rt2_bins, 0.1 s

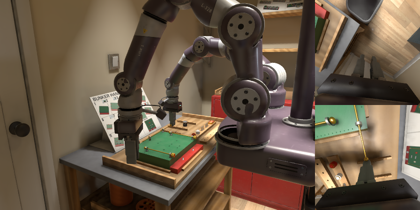R 533 -298 87, 0 0 -100, 100 0 0, 0. L 347 274 180, 0 0 -100, -40 92 1, 20. Base. Camera -60 756 494, 53 -81 -24, -84 -54 -3

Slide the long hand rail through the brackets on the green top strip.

0 128 139 128 128 128 128 255 128 128 128 128 128 128 199 128 128 128
